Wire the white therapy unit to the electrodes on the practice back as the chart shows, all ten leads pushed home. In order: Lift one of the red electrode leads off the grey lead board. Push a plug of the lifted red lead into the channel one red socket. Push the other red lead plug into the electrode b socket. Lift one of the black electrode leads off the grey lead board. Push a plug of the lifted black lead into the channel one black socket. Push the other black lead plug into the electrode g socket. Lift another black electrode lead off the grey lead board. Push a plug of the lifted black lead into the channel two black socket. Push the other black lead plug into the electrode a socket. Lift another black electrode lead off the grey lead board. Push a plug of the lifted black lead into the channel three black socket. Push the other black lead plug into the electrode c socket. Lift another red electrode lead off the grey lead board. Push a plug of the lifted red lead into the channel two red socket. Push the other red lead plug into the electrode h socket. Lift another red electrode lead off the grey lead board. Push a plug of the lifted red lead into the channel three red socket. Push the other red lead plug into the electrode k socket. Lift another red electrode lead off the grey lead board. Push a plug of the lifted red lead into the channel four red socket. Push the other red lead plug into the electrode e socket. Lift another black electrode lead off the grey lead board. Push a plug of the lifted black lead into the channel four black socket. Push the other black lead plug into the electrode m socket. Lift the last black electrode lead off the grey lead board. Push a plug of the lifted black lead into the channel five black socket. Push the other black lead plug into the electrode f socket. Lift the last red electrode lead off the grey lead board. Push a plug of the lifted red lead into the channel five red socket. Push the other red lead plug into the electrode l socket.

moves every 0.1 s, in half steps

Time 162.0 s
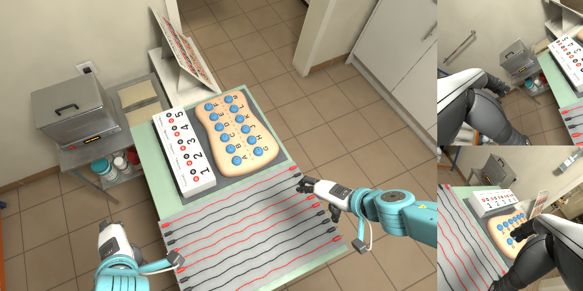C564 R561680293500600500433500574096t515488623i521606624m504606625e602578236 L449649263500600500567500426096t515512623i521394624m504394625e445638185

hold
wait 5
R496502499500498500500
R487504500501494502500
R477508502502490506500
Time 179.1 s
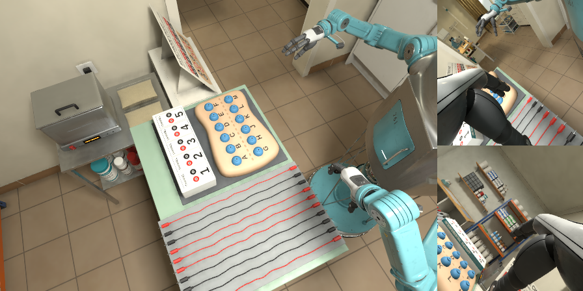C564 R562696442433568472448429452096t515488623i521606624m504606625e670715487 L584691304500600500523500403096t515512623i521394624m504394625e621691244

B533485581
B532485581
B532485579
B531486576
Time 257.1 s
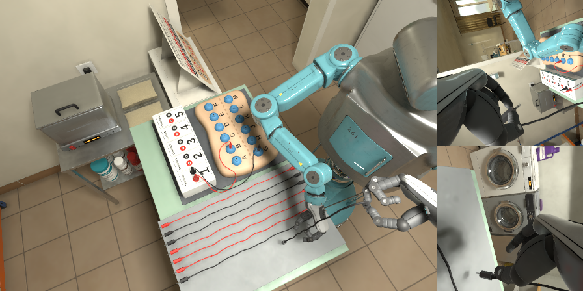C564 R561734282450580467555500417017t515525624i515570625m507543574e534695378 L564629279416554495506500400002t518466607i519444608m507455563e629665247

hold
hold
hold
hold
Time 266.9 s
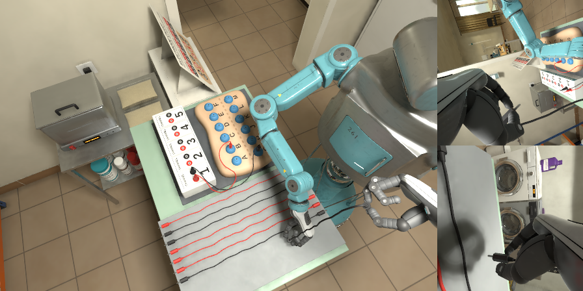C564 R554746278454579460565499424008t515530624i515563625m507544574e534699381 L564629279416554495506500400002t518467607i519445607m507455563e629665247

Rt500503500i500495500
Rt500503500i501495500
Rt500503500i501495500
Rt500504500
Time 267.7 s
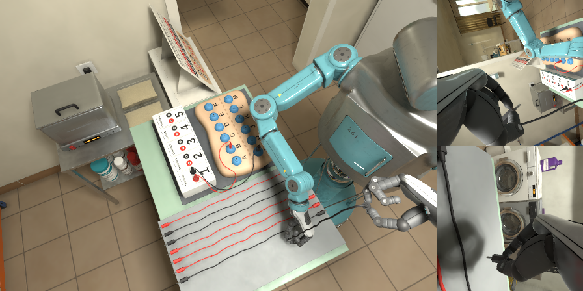C564 R554746278454579460565499424001t515534624i516556625m507544572e534699381 L564629279416554495506500400002t518467607i519445607m507455563e629665247

Rm500500497
Rt501516495i502485494m500500497
R499492503t502519493i503481492m500500497 Lt501488493i501510493
R498480505t502520493i503480492m500500497 Lt501487493i501511493
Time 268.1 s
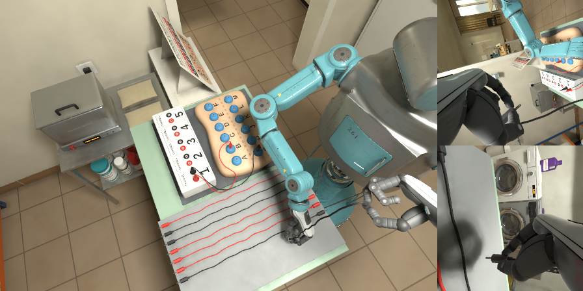C564 R554745279454579460565499424000t515536624i523555625m507544569e533699381 L564629279416554495506500400002t518467607i519444607m507455563e629665247

R495460510t503520492m500500497 L499502503i501512493
R491440518i496481491m500500497e481456511 L498508505501502502500t501486493
R481430526502502499500t505520493m500500497 L496518508501504502500
R468434535 L493526511499504503500
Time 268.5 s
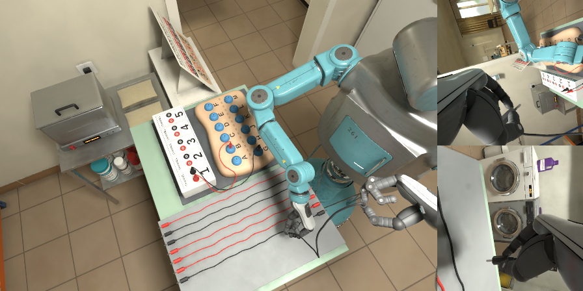C564 R551733283454580461564500423000t512536624i516556625m507544565e530691384 L564632280415553497504501400002t518466607i519445607m507455563e628667246

R449448547m500501497 L490536514499506503500
R431464558499502498500 L488546519499508503500
R419476564499504498500 L485554524499510504500
R415480567500504500500 L485558524499512504500
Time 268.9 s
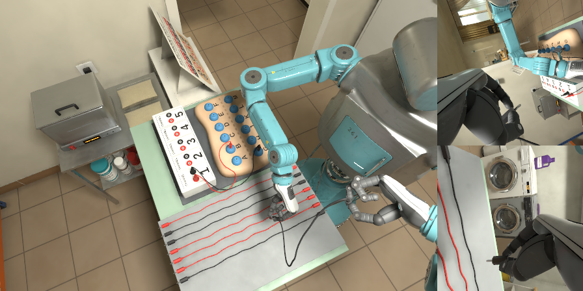C564 R536725296454580462563499422000t512536624i516556625m507545563e524684399 L561642285413550502498500400002t518466607i519445608m507455563e628676246

R414478568500504500500 L485558524499512504500
R414480568499504498500 L485556524499512504500
R414480568499504498500e499480577 L485558524499512504500
R412480569499504498500e503484569 L483558525499510504500
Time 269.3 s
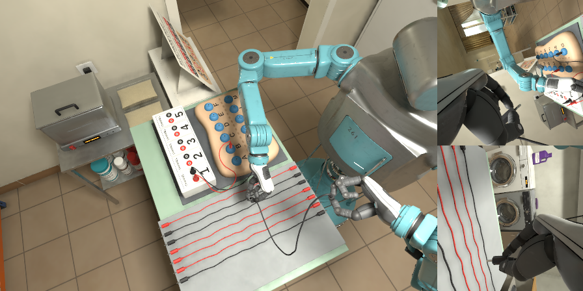C564 R518721311453580462560498420000t512536624i516556625m507545563e523681416 L558654290412547509489499401002t518466607i519445608m507455563e628687248

R412480569e506488566 L485558524499510504500
R414482570500504500500e508494559 L485558524499512504500
R414480568500504500500e509498552 L483558523499512504500
R414480568499504498500e511502543 L483558525499510504500
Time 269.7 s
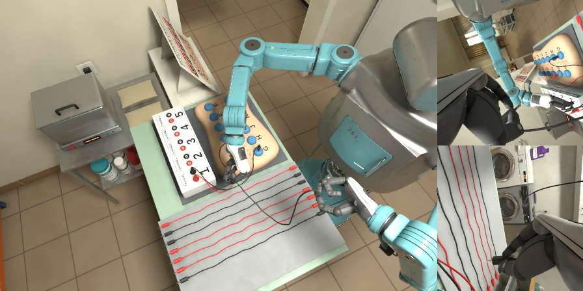C564 R499717325453580463558497419000t512536624i516556625m507545563e524679429 L554666296412544516481498402002t518466607i519445608m507455563e628698250

R414482568499504498500e508498535 L485558524499510504500
R414482568500504500500 L485558524499510504500
R414482568500504500500i504478490 L485560524499512503500
R414482568 L483558525498512505500
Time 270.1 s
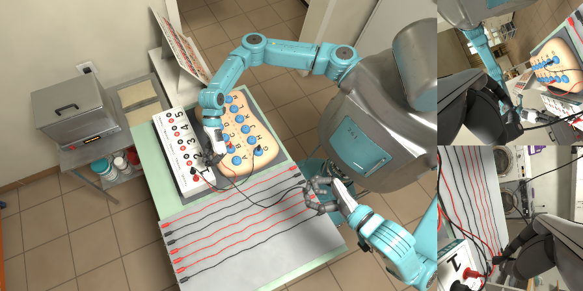C564 R481713340453580463556495417000t512535624i516556625m507545563e526679435 L551679301412541523474497404002t518466607i519445608m507455563e628707254

R417496567500504500500 L485558524498510505500
R420512564 L485558524499510504500
R430526556500502500500 L484556522499510504500
R444540547e498510488 L484554522499510504500
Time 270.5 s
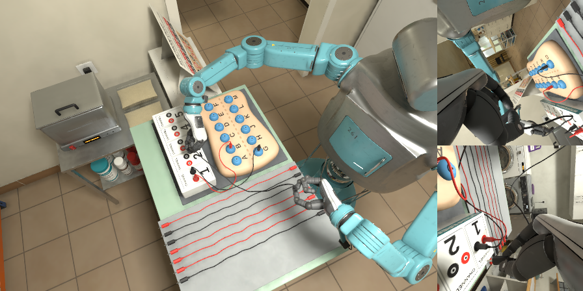C564 R465716353453580463555495417000t512535624i516556625m507545563e526682434 L547691307412538529467495406002t518466607i519445608m507455563e629715259

R462548530 L486548520499508503500
R481552517 L489540517499508503500
R492544507 L493530511
R498530501 L496518508501504502500
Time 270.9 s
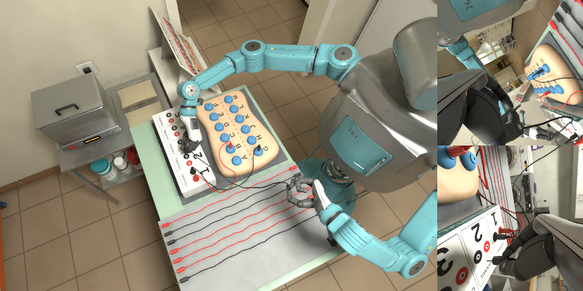C564 R461725357452580464555495417000t512535624i516556625m507545563e526685433 L545698310413537533462494408002t518466607i519445608m507455563e630719262

R500516500 L498510505
hold
hold
R500502500497500499500
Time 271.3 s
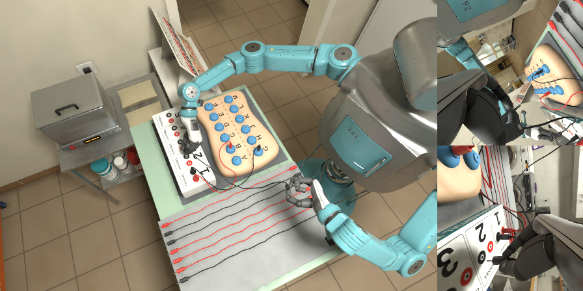C564 R461727357452580464555495417000t512535624i516556625m507545563e526686432 L545699311413536534461494408002t518466607i519445608m507455563e630720263

R498506501490500489500
R496514501482500479500
R498514501486498484500
R500510500
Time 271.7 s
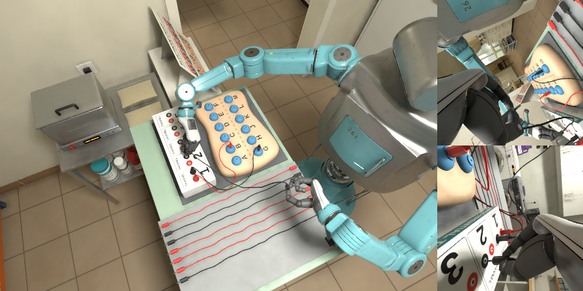C564 R461729357461581456554481418000t512535624i516556625m507545563e526689429 L545699311413536534462494408002t518466607i519445608m507455563e630720263

R500508500499500498500
R500508500
hold
hold
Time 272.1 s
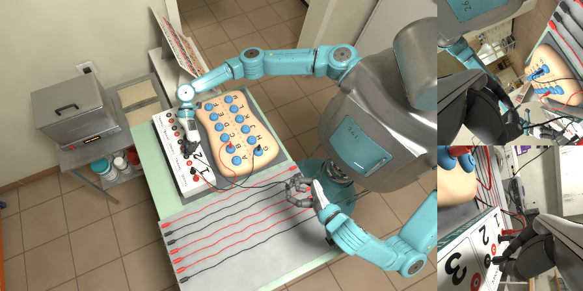C564 R461730357461581456554481418000t512535624i516556625m507545563e526690428 L545699311413536534462494408002t518466607i519445608m507455563e630720263

hold
R498510501498500501500t507529488i506472486
R498516501496500501500t507530486i506470484
R499522503t507531486
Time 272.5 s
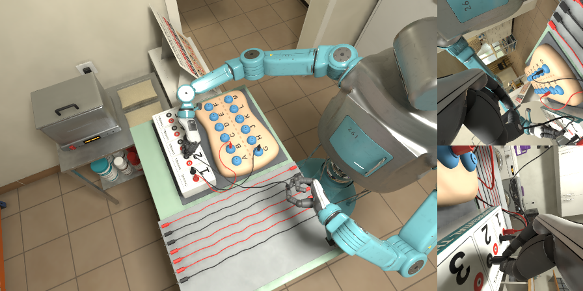C564 R461732357461580454554480418000t511536624i516556625m507545563e526691428 L545699311413536534462494408002t518466607i519445608m507455563e630720263

R499522503
R499524503
R497528503
hold
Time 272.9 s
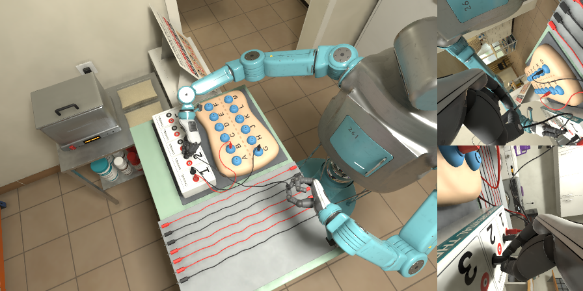C564 R461734357461579454554479419000t510537623i516556625m507545563e526692428 L546699311413536534462494408002t518466607i519445608m507455563e630720263

hold
R498512501
R498504501
R498504501
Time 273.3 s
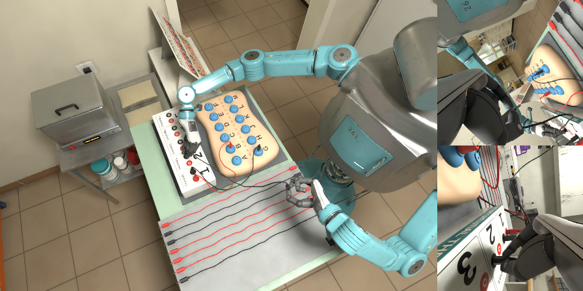C564 R461734357461580454554480419000t510537623i517556625m507545563e526692428 L545699311413536534462494408002t518466607i519445608m507455563e630720263

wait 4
Rt508529487
Rt507518493i503482492m500500502
Rt505500499i500500498m500499504
Rt504491501i498511500m499499510
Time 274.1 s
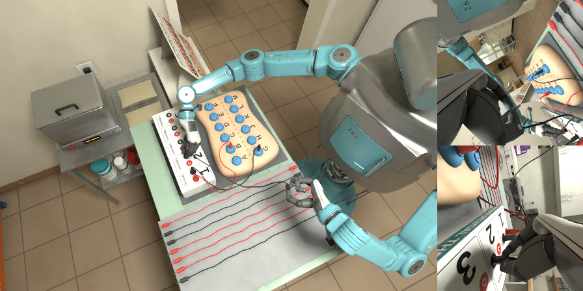C564 R461733357461580454554480418000t511536623i518557625m507544564e526692428 L545699311413536534462494408002t518466607i519445608m507455563e630720263

R500506500t504489501i498512500
Rt504489501i498512500m500500507
Rt501495500i499505500m500500502 Lt500486492
Rt500499500i499500500m500500502
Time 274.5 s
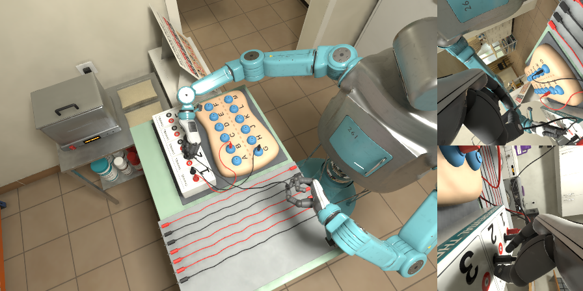C564 R461734357461580455554480418016t516525624i515569625m506544574e526692428 L545699311413536534462494408002t518466607i519444608m507455563e630720263

R500498500m500500501
R501492502
R501482504t500501500i500499500
R504470505
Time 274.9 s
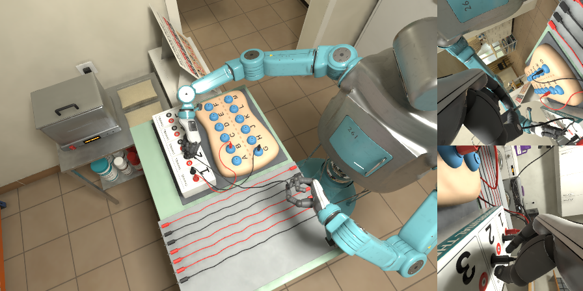C564 R461732357461580455554480418015t515526624i515568625m506543574e526691429 L545699311413536534462494408002t517466607i519444608m507455563e630720263

R507456508e500476523
R510438509e501468527
R512424511499500498500e503464528
R519416506499502498500
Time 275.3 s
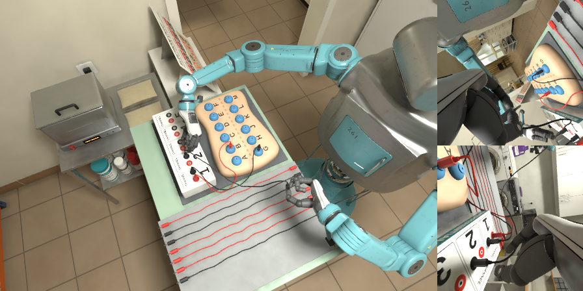C564 R463720359461580455554480418014t515526624i515568625m506543574e527685434 L545699311413536534462494408002t517466607i519444608m507455563e630720263

R531418498501504497500
R553428482503506497500
R571442467503508497500
R584452454502512495500
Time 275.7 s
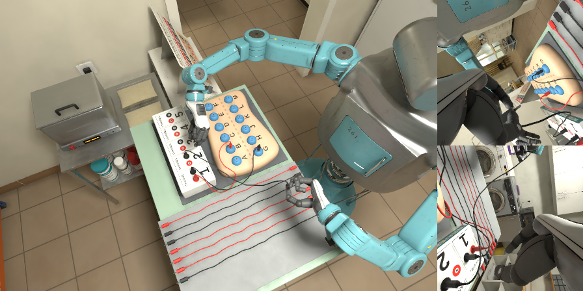C564 R473705356460582458550481415014t515526624i515568625m506544574e529679442 L545699311413536534461494408002t517466607i519444608m507455563e630720263

R590458450504512494500
R594460448504512494500e503470509
R592458449504514492500e501466502
R592458449504514492500
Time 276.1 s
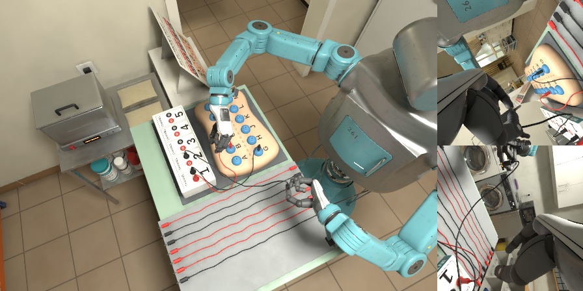C564 R492696345459584465540482410014t515526624i515568625m506544574e530673445 L545699311413536534461494408002t517466607i519444608m507455563e630720263

R594460446504512492500
R594460446504512492500
R592460449504514494500
R592458449504514494500
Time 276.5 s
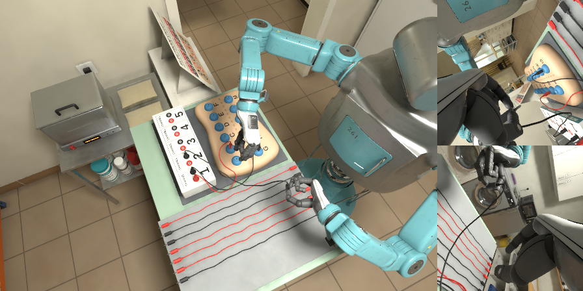C564 R512687334460587472530484406014t515526624i515568625m506544574e528667438 L545699311413536534462494408002t517466607i519444608m507455563e630720263

R592458449504514492500e487450437
R592458447506514492500e492444429
R592460447506514494500e498440420
R594460448504514494500
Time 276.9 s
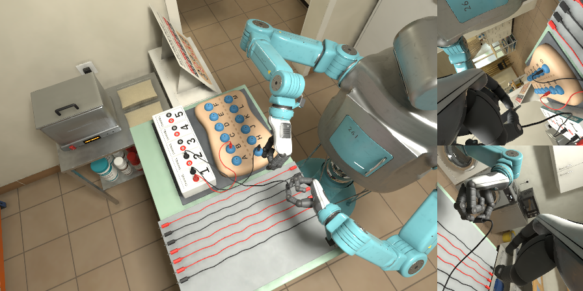C564 R532678323461590480520486403014t515526624i515568625m506544574e526655423 L545699311413536534462494408002t517466607i519444608m507455563e630720263

R589464450504512494500
R573476455502510495500
R555496462502510495500
R527526474
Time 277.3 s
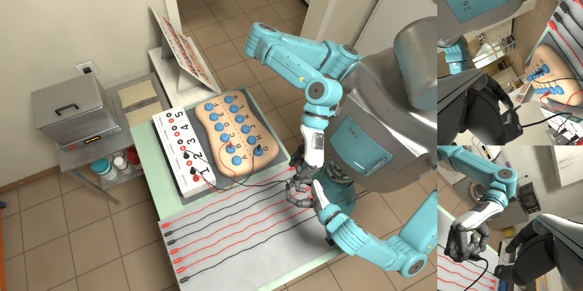C564 R548674314463592485511489401014t515526624i515568625m506544574e528646407 L545699311413536534462494408002t517466607i519444608m507455563e630720263

R504544486
R494542494
R493528498
hold
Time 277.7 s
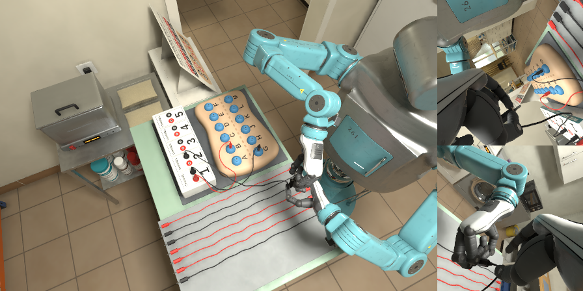C564 R548681312463592486510489401014t515526624i515568625m506544574e527650405 L545699311413536534462494408002t517466607i519444608m507455563e630720263

R497504499
hold
R500500500
R500504500
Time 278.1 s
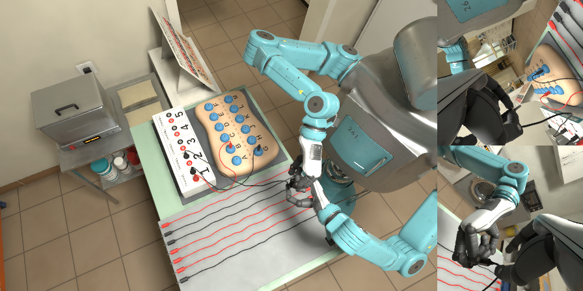C564 R548682311463592486510489401014t515526624i515568625m506544574e527650405 L545699311413536534462494408002t517466607i519444608m507455563e630720263

R500516500e500502500
R497532499499500503500e498508501
R494540496
R494540494
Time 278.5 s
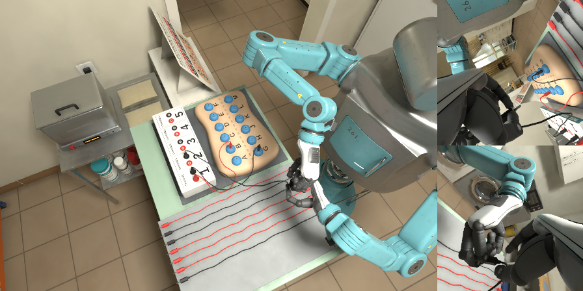C564 R547688311462591485510488401014t515526624i515568625m506544574e526652405 L545699311413536534462494408002t517466607i519444608m507455563e630720263

R494534496
R497526497
R497514499
hold
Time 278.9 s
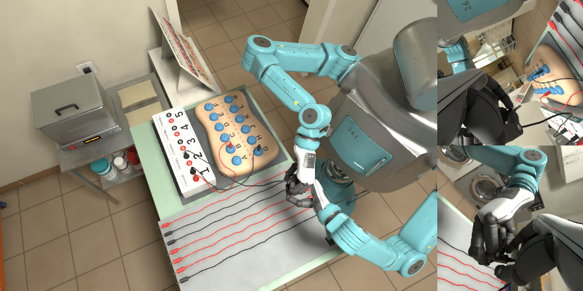C564 R546693310462591485511488401014t515526624i515568625m506544574e525656405 L545699311413536534462494408002t517466607i519444608m507455563e630720263

Lt502487493i503512492
hold
Rt500503500i500497500
R500502500500498500500t499504500i500496500
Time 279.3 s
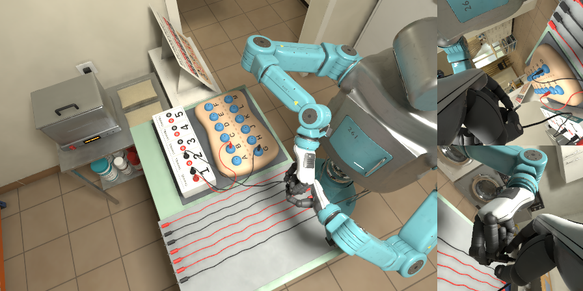C564 R546693310462591485511488401014t516527624i515567625m506544574e525656405 L545699311413536534462494408002t518466607i519444608m507455563e630720263

R500502500501498502500i500496500
R500500500t500504500i501495500
Rt500504500i500495500
Ri500495500
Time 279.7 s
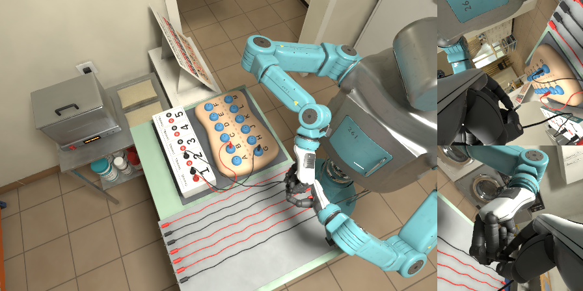C564 R546693310462591485511488401006t515531624i516562625m506544574e525656405 L545699311413536534462494408002t518466607i519444608m507455563e630720263

Rt500504500i500495500
Rt500504500i501495500
Rt500504500i500500499
Rt500502500i500501499
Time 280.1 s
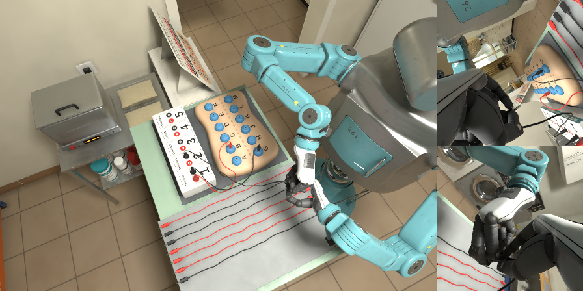C564 R546693310462591485511488401002t515535625i516559626m506544574e525656405 L545699311413536534462494408002t518466607i519444608m507455563e630720263

Rt500504499i501493498m500500499
Rt501510496i502485496m500500497
Rt501516494i503480493
Rt502519493i504479492m500500497 Lt501491496i502508495
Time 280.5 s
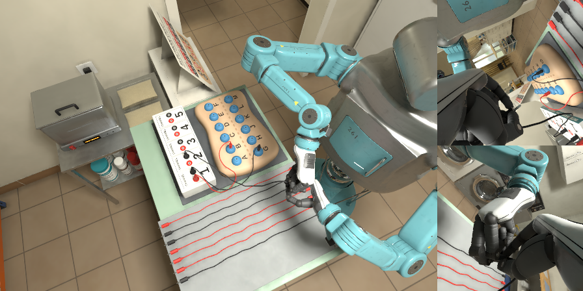C564 R546693310462591485512488401000t515536624i516558625m506544572e525656405 L545699311413536534461494408002t518466607i519444608m507455563e630720263

Rt502520492i504478491m500500497 Lt500498499i500502499
Rm500500497 Lt500501500i500499500
Rt502520492m500500497 Lt500502500i500499500
Rm500500497 Lt500503500i500498499
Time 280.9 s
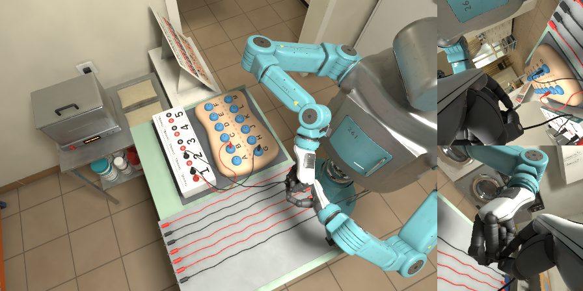C564 R546693310462591485511488401000t515536624i517557626m506544569e525656405 L545699311413536534462494408003t518467607i518443608m507455563e630720263

Lt500504500i500498499
Rt503520492m500500497 Lt500507501i499492499m500501503
Lt499511500i498485499m500502506
Rm500500497 Lt497513501i497483500m500502507
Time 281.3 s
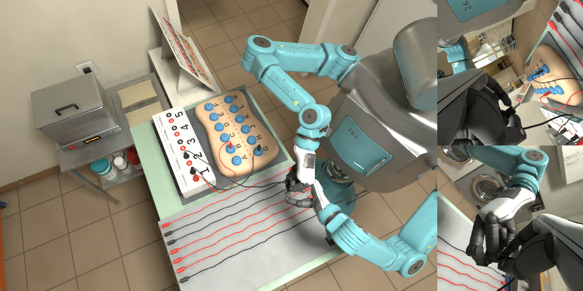C564 R546693310462591485511488401000t515536624i517557626m506544566e525656405 L545699311413536534462494408013t518474607i518435607m507456566e630720263

Lt496515507i497483506m499501507
Lt497515513i498483514m499500505
Rm500501499 Lt499516515i499488516
Lt502510510m500500502
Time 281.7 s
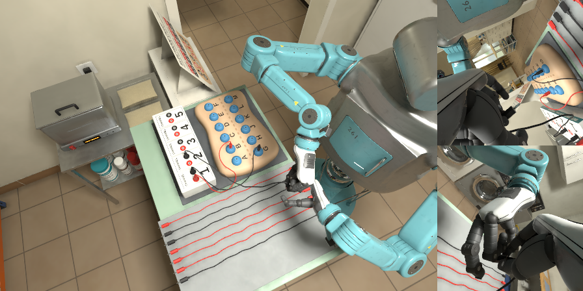C564 R546693310462591485511488401000t515536624i517557626m507544564e525656405 L545699311413536534462494408043t514492619i514413620m506457573e630720263

Lt501505505i500496505
Lt502501502
Lt501501501
L502498499i501500500
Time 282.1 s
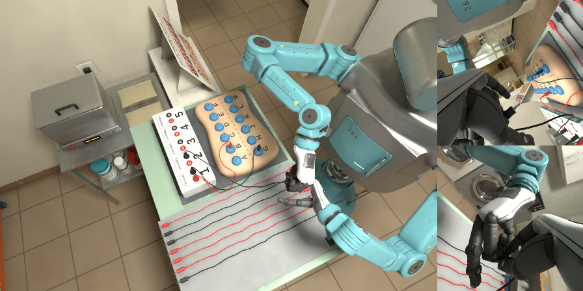C564 R546693310462591485511488401000t515536624i517557626m507545563e525656405 L545699311413536534462494408050t516497625i514408625m506457574e630720263

L509496497t499500500
R499500503t505520492 L518492492
R496498506 L530488488
R489496512 L538488487499498498500
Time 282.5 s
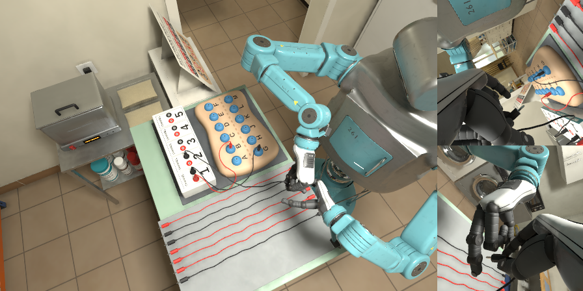C564 R546693311462591485511488401000t516536624i517557626m507545563e525656405 L549698309413536534462494408050t516497625i515409625m506457574e633720261

R483494523 L542494486500496494500
R475494532500498500500 L542502486502492487500
R469498538499492503500 L539514491503488478500
R466508542499486504500 L533524493501484472500
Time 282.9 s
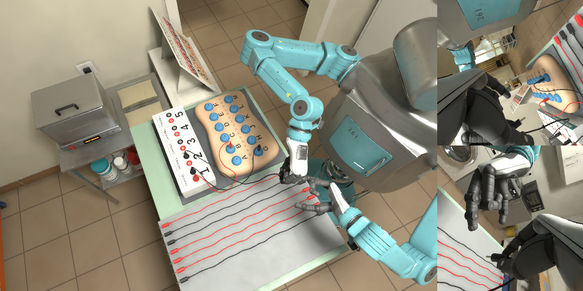C564 R541692317461591483514488402000t517536624i517557626m507545563e525657414 L558698306415544529467498406049t516497625i515409625m506457574e639720257

R466518543499482509500 L532530493502482468500
R468526543499476509500e503524575 L532532493502480468500
R468532543498472511500 L532532493502480468500
R466532543498470511500 L532530493502482468500
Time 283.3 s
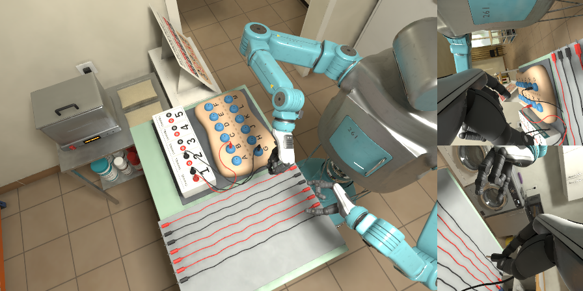C564 R534697326459588475531488406000t517536624i517557626m507545563e525663429 L565706304424563517481505402049t516497625i515409625m506457574e645719254

R466534543499470511500 L530532494503482467500
R466534542499472511500 L530532494503480467500
R466534542498472511500 L532532493502480468500
R466534543498470511500 L531532491502482468500
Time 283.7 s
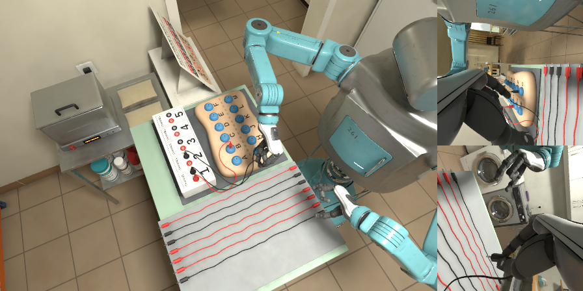C564 R527704335458584465551490415000t517536624i517557626m507545563e529669442 L572713302439579509497509400049t516497625i515409625m506457574e649718252

R466534543498472511500 L529534492502482468500
R464536544499476511500 L529534492502480468500
R461540547501482508500 L529534492502480468500
R460544550499486504500 L529532492502480468500
